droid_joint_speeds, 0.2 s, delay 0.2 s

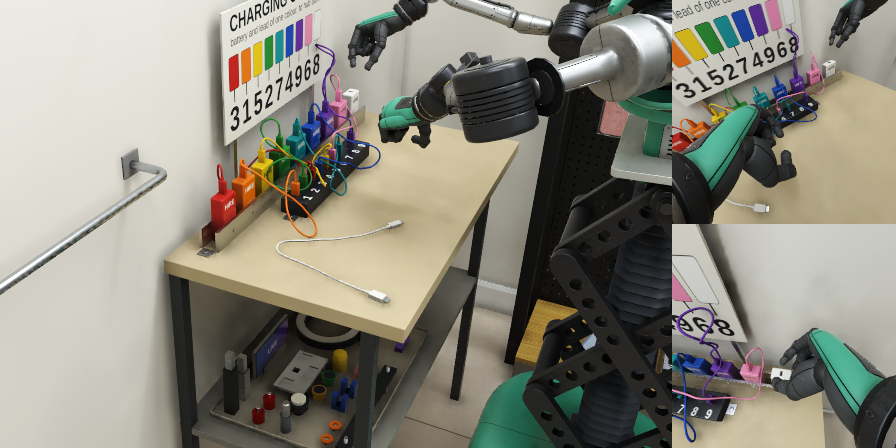R joints 47 33 -23 68 60 -59 25, 662 -248 159, 5 57 -82, 99 -16 -5, 12, tips 15 27 125, 15 66 126, 7 43 74, -10 40 66, -22 39 60. L joints 83 56 -105 123 28 -41 93, 446 50 128, 3 -41 -91, -98 16 -11, 12, tips 17 -28 106, 18 -66 108, 6 -43 74, -10 -41 66, -21 -39 60. Torso joints 309. Base. Camera 28 1398 744, 33 -80 -50, -92 -40 4

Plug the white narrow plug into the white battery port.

[0.00, 0.00, 0.00, -0.01, 0.00, 0.00, 0.00, 0.88, 0.000, 0.000, 0.000, 0.000, 0.000, 0.000, 0.000, 0.000, 0.000, 0.000, 0.000, 0.000, 0.000, 0.000, 0.000, 0.22, 0.05, -0.39, -0.01, 0.02, -0.20, -0.48, 0.87, 0.000, 0.000, 0.000, 0.000, 0.000, 0.000, 0.000, 0.000, 0.000, 0.000, 0.000, 0.000, 0.000, 0.000, 0.000, 0.002, 0.000, 0.000, 0.00]
